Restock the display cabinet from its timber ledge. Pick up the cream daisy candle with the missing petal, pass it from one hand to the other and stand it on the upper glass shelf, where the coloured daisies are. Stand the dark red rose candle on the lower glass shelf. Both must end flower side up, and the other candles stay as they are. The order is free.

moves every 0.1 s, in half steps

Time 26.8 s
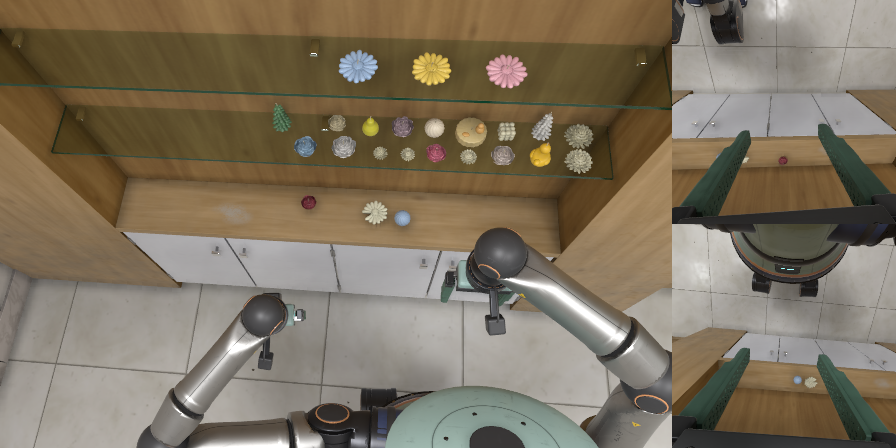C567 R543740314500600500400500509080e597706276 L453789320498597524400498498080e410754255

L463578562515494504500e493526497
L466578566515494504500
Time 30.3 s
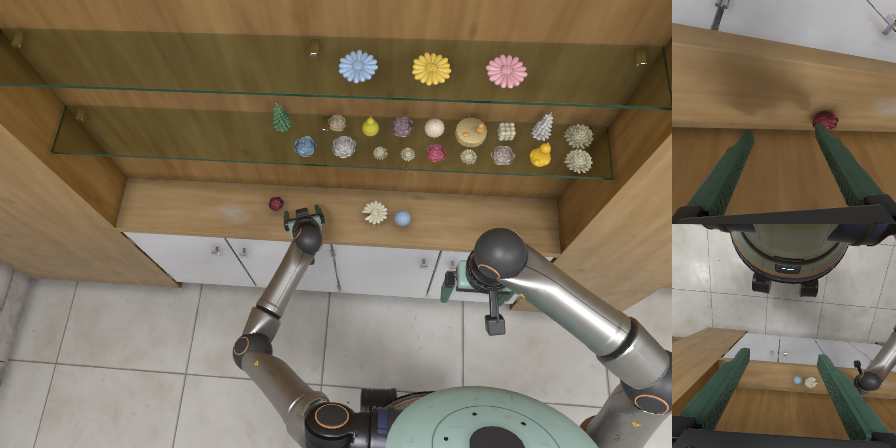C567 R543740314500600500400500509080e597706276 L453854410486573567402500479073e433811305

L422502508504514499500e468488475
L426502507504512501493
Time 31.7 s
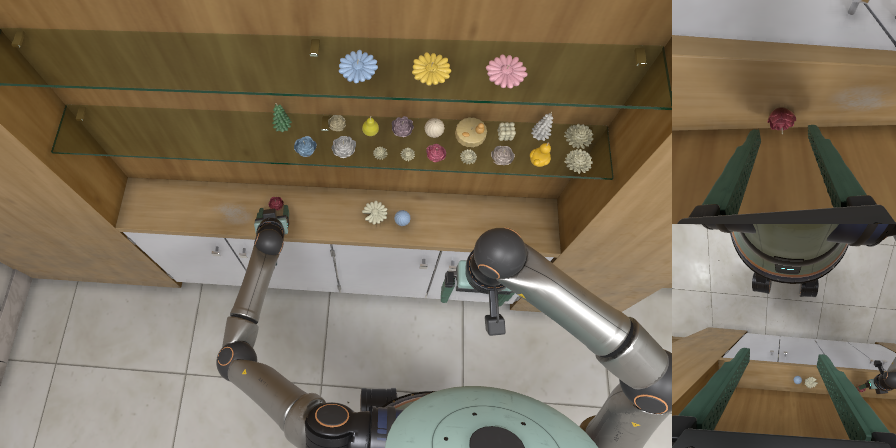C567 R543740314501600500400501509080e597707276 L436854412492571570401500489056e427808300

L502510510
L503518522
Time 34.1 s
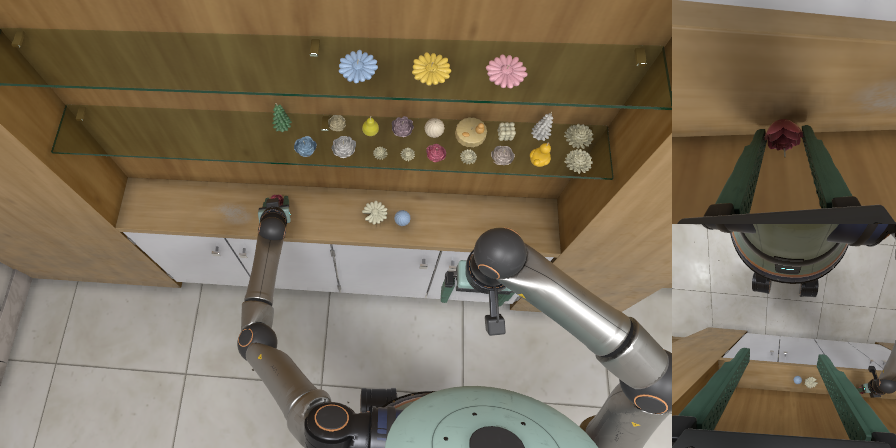C567 R543740314500600500400501509080e597707276 L436860423492571570401500489042e437809310

L498444500500500500500
L500458502
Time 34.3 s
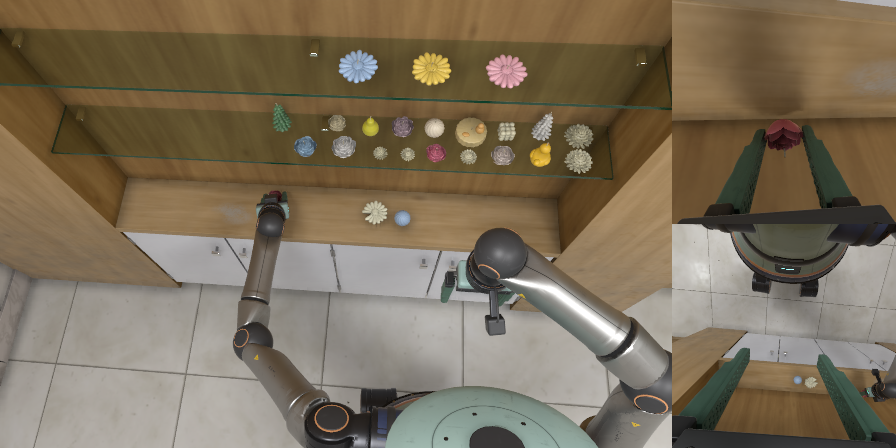C567 R543740314500600500400501509080e597707276 L436853423492571570401500489042e435807309

L500474502
L500490500
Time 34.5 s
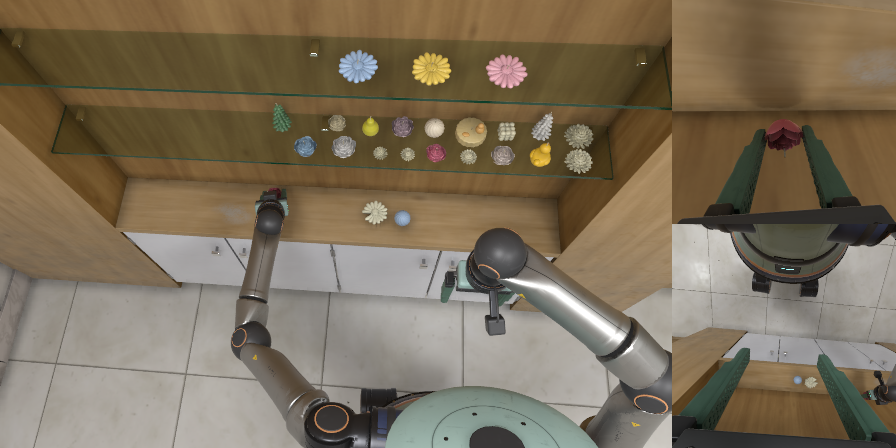C567 R543740314500600500400501509080e597707276 L436850423492571570401500489042e434806310

hold
hold
hold
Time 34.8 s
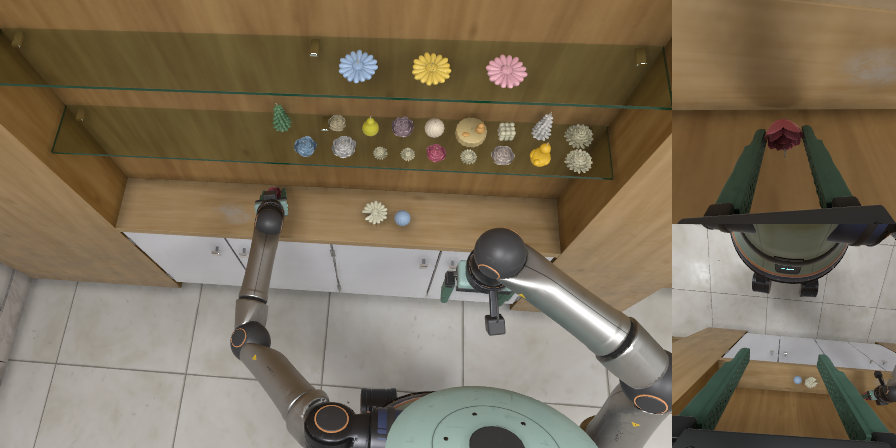C567 R543740314500600500400501509080e597707276 L436850423492571570401500489042e434806310

L498484490
L497464478500498500500
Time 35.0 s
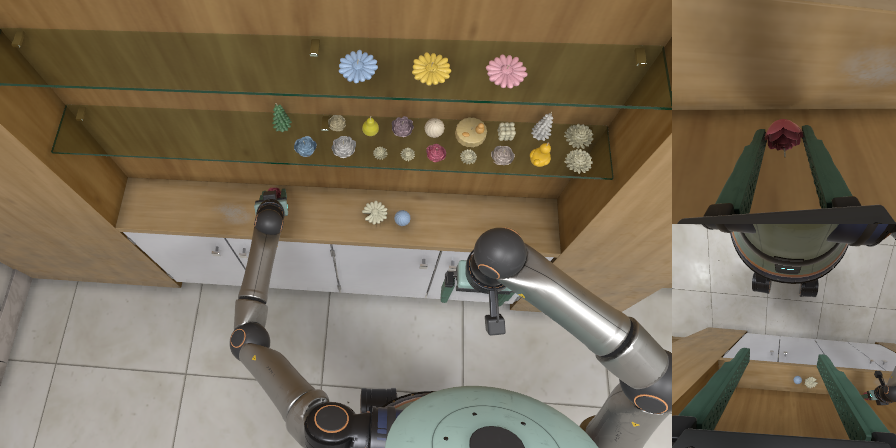C567 R543741315500600500400501509080e597707276 L436849422492571570401500489042e433805309

L494442464
L495426452500498500500
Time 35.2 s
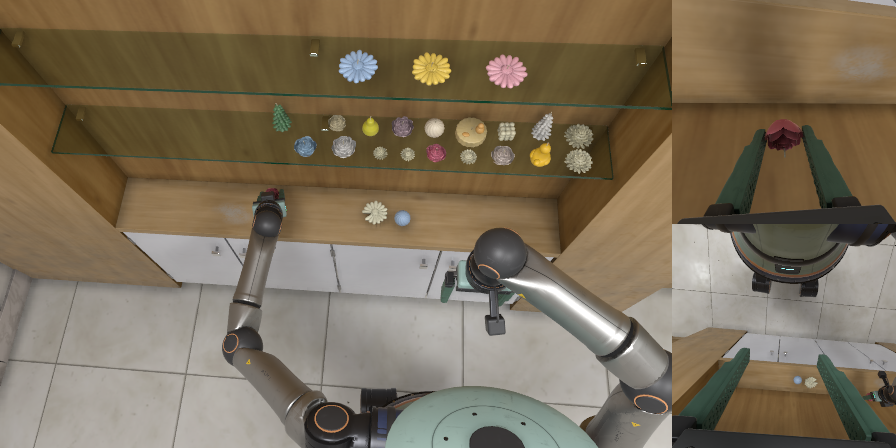C567 R543740315500600500400501509080e597707276 L436842418492571570401500488042e429803306

L494416446500496500500
L491412445500496500500
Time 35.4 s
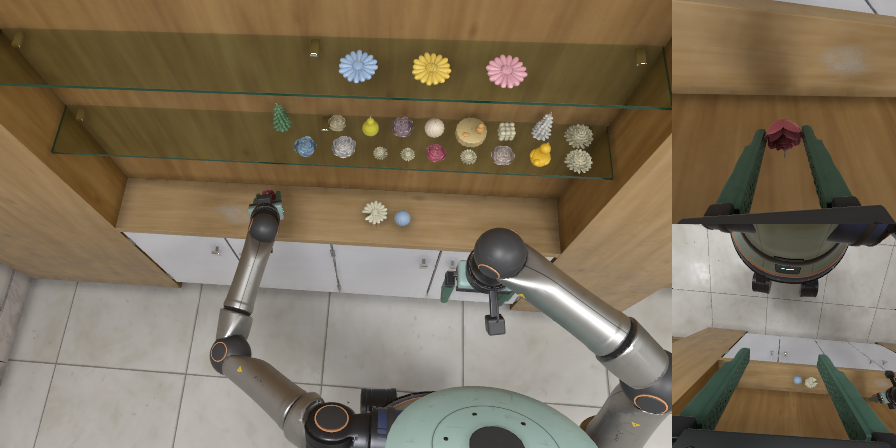C567 R543740314500600500400501509080e597707276 L435833412490570570401500487042e424800301

L487408445500496498500
L485406446500496498500
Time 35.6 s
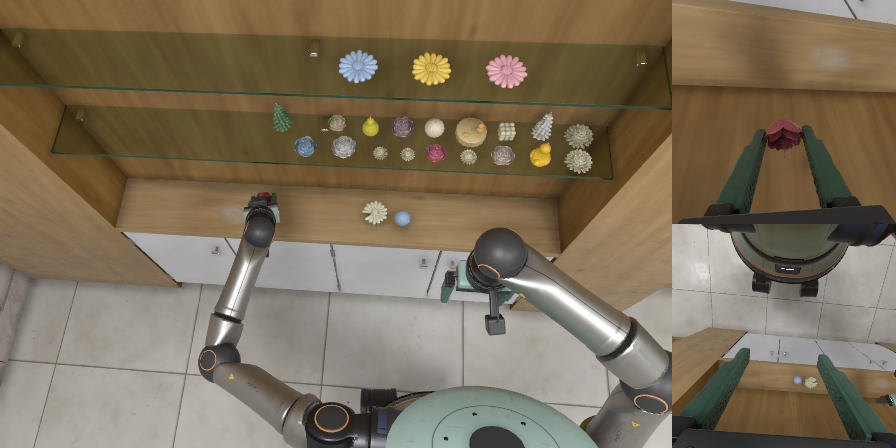C567 R543740314500600500400501509080e597707276 L434823406490570570401500486042e419795297

L484404452500496498500
L482402460498496500500
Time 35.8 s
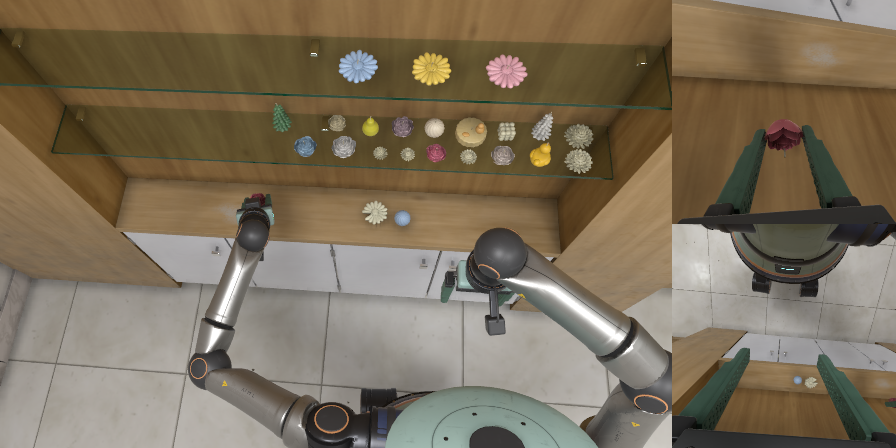C567 R543740314500600500400501509080e597707276 L432813400489570570401500484042e416791293

L479400471498496500500
L479396479
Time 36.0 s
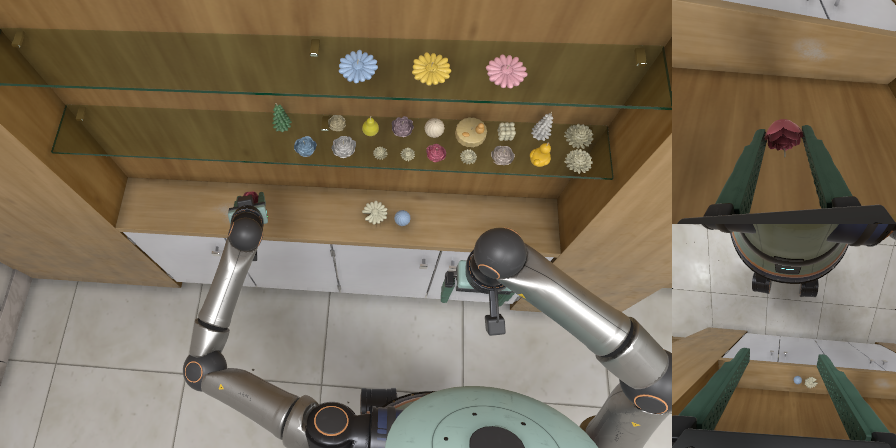C567 R543740314500600500400501509080e597707276 L430802397487571570402500483042e415787293

L476396488500496498500
L475396494
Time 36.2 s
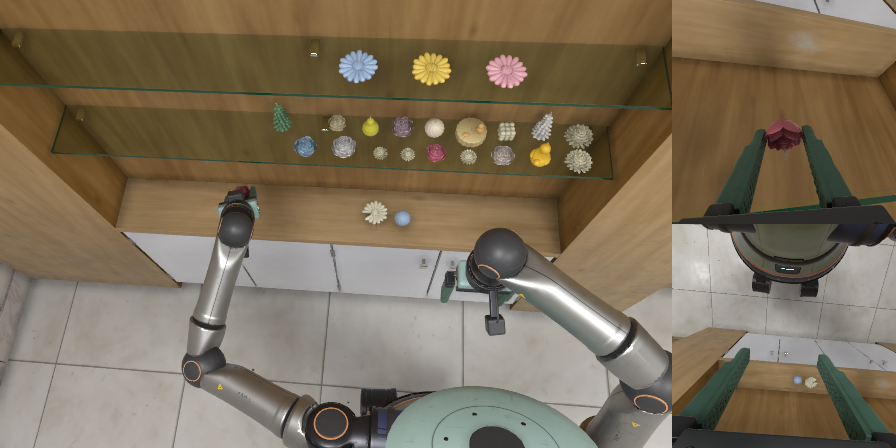C567 R543740314501600500400501509080e597707276 L427791395487571569402500481042e416784295

R500500500 L474398500500496500500
L475398506500496500500
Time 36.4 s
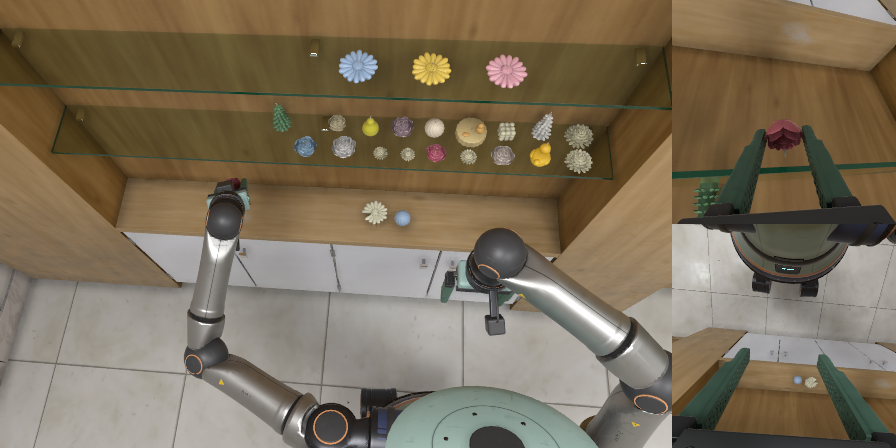C567 R543740314501600500400501509080e597707276 L424779395486571569402500480042e418781299

L483400519500494500500
L494410537500494502500
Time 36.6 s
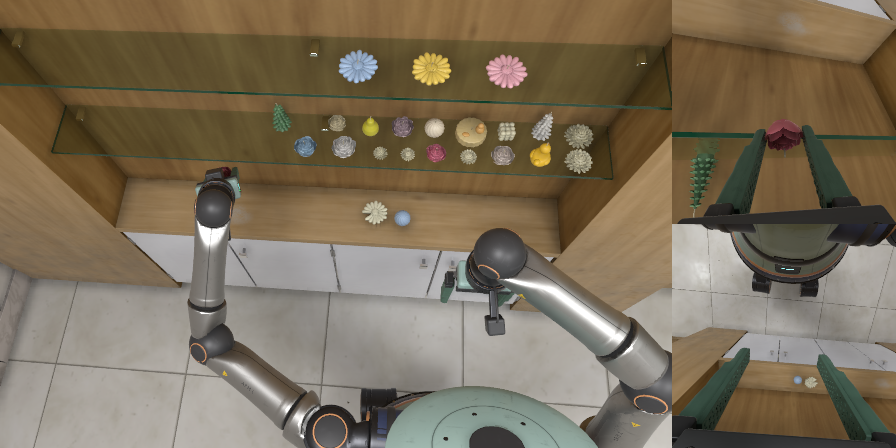C567 R543740314501600500400501509080e597707276 L422768397486571569402501479042e422775305

L512438565500494502500
L527468585
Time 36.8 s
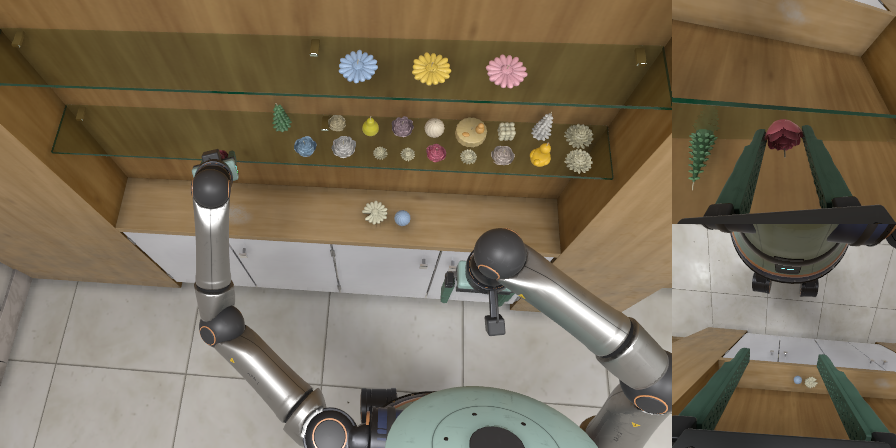C567 R543740314501600500400501509080e597707276 L423760403484572568403501477042e429769313

L533504584502496502500
L529530570502496502500
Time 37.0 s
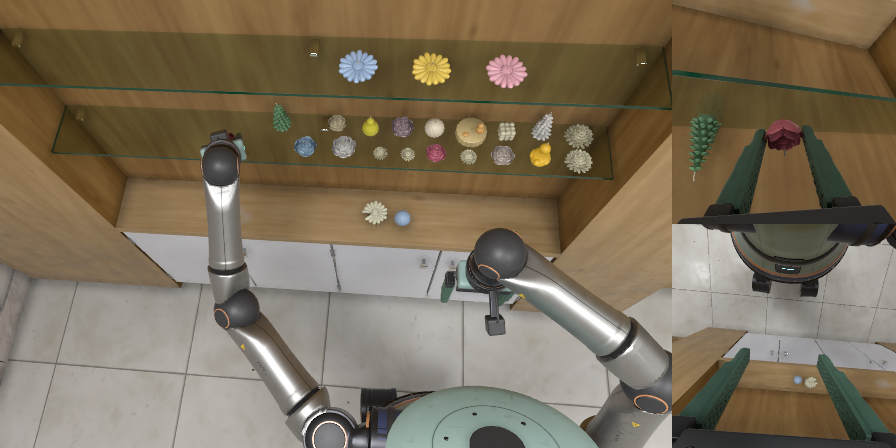C567 R543740314501600500400501509080e597707276 L426760412483572568403500476042e436765318

L517542546502496502500
L507540519
